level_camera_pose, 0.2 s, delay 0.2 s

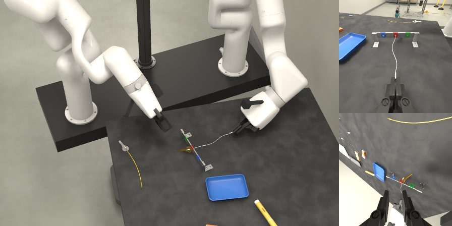R -15 1412 1166, 54 76 -36, -27 57 78, 26. L 248 1523 1232, -73 58 -36, -45 0 89, 2. Camera 1560, 0 76 65, 100 0 0
R496853541554576464473557578026 L562881558427558464455500589002

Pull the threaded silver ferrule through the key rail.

R495853542556574463474558577026 L563881557427559466458501591000
